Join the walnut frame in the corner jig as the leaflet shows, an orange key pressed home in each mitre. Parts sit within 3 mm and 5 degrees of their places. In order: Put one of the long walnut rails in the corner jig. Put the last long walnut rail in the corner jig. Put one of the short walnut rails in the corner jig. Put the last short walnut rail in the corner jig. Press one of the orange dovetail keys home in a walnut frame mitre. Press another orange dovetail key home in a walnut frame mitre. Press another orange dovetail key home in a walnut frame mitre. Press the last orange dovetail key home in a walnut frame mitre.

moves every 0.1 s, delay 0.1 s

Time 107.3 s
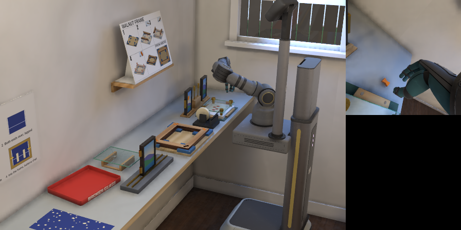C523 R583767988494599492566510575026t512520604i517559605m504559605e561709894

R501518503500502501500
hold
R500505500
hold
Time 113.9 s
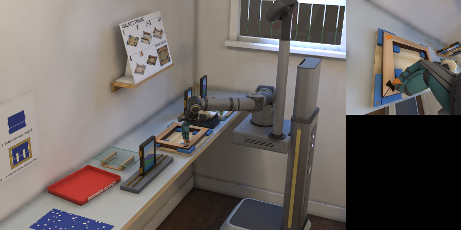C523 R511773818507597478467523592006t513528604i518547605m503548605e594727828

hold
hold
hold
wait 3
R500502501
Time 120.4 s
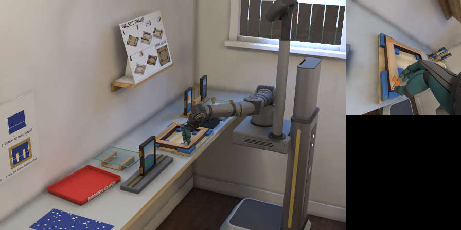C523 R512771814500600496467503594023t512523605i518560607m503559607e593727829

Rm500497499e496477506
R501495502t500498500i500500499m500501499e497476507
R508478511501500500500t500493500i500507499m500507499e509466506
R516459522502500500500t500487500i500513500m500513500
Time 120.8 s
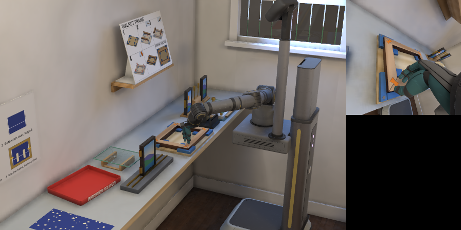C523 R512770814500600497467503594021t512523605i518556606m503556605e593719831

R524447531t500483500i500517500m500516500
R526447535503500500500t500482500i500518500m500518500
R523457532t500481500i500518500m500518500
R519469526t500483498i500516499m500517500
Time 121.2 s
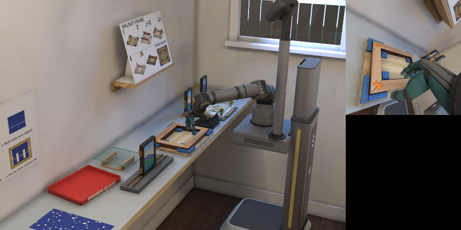C523 R519755823499600499467501594059t512504605i518576606m503575606e603705832

R513482518
R509490513
hold
hold
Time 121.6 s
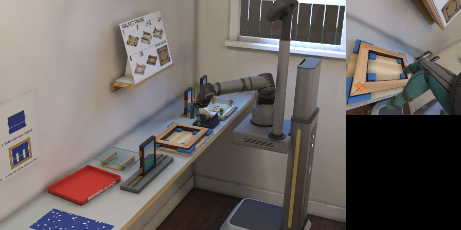C523 R523749828500600500467500594080t512490603i518587605m503589606e608701834

hold
hold
hold
hold
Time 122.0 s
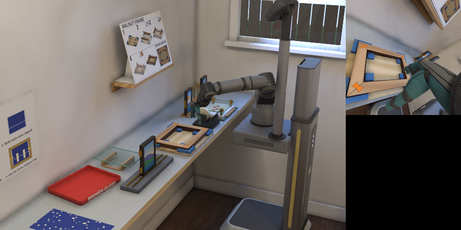C523 R523748829500600500467500594080t512490603i518587605m503589606e608701834

hold
hold
hold
hold
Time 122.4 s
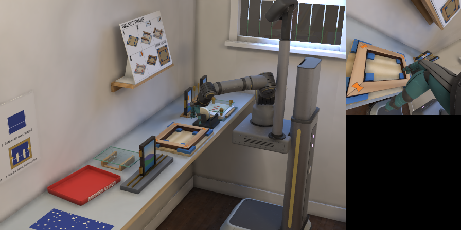C523 R523748829500600500467500594080t512490603i518587605m503589606e608701834

hold
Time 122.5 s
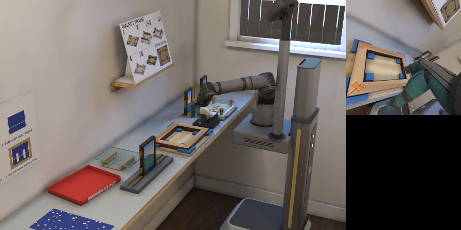C523 R523748829500600500467500594080t512490603i518587605m503589606e608701834

hold
hold
hold
hold
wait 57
done
